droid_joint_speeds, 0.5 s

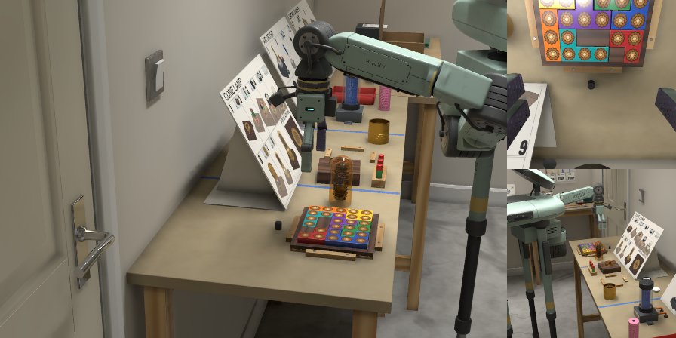R joints -77 115 70 103 61 102 -11, 637 143 160, 0 0 -100, 37 93 0, 120. Torso joints 592. Base. Camera 1008 1533 680, -17 -92 -35, -98 18 0

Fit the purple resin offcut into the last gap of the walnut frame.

done
